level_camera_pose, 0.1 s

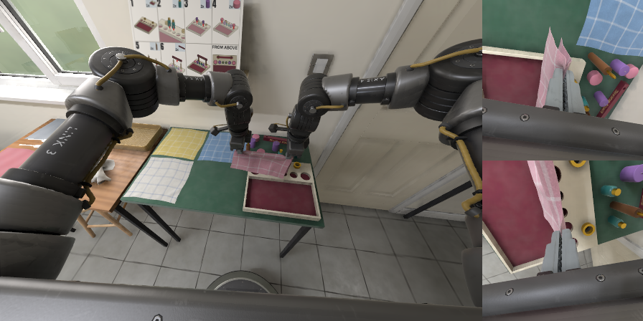R 192 475 445, 3 98 20, 15 -20 97, 2. L -5 475 475, 3 98 20, 16 -20 97, 3. Base. Head 3 49. Camera 1446, 0 75 66, 100 0 0
R548619361503598520515480597002 L499619369503598520516480597003 B500500500 E500500

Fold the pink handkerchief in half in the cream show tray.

R555619363504597522515477596000 L506619370503597523516477596005
